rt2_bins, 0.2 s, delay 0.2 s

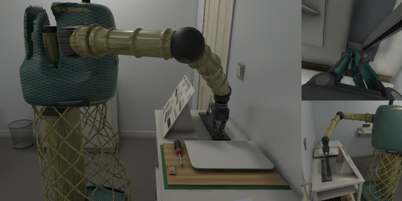R 744 -72 34, 0 -1 -100, 100 3 0, 9. Base. Camera 514 -1235 568, -10 95 -30, 99 11 1

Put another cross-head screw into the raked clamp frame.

0 128 128 126 128 128 122 255 128 128 128
